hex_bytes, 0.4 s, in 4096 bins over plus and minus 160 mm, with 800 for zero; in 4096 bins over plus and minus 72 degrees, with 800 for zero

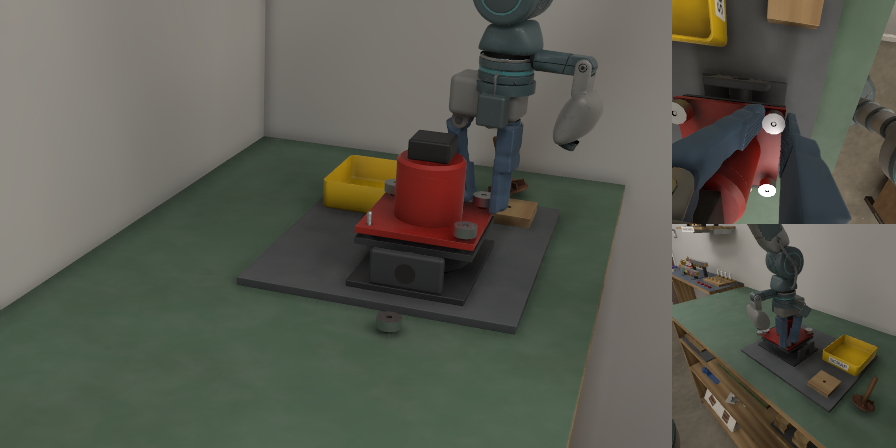R 204 402 1142, 0 100 0, 88 0 -47, 25. Camera 488, 1 36 93, 100 -4 0

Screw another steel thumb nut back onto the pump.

7A07CB8017FA806CAEFFF
